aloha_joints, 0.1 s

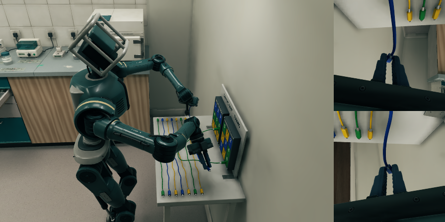R joints 86 32 -103 95 -129 104 -50, 527 -259 133, 30 -64 -71, 91 42 0, 12. L joints 89 32 -105 96 -127 104 -49, 528 255 145, 30 64 -71, -91 42 -1, 12. Torso joints 450. Base. Camera 272 -1084 1016, 6 82 -56, 100 -7 1
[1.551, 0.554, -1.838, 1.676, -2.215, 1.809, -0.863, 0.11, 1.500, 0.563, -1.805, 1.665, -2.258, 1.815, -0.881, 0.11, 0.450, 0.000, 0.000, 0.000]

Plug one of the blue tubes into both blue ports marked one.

[1.605, 0.591, -1.844, 1.794, -2.244, 1.769, -0.957, 0.00, 1.521, 0.554, -1.823, 1.758, -2.298, 1.774, -0.940, 0.00, 0.450, 0.000, 0.000, 0.000]
